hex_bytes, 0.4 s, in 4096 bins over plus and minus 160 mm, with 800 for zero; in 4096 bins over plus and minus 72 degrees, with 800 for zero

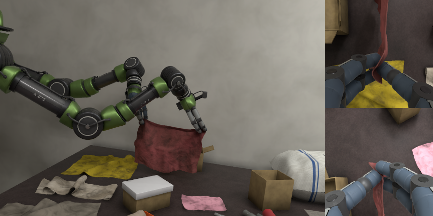R 174 219 1045, 53 84 -11, -21 0 -98, 0, tips 0 -5 147, 12 5 148, -12 7 148. L -66 219 1096, 31 95 -7, -21 0 -98, 0, tips 0 5 147, 12 -6 147, -12 -7 148. Camera 444, 1 14 99, 100 -8 0

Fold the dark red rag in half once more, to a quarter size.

82972182C8077E8806FFF80080080080080080080080080082771B820801835801FF1800800800800800800800800800
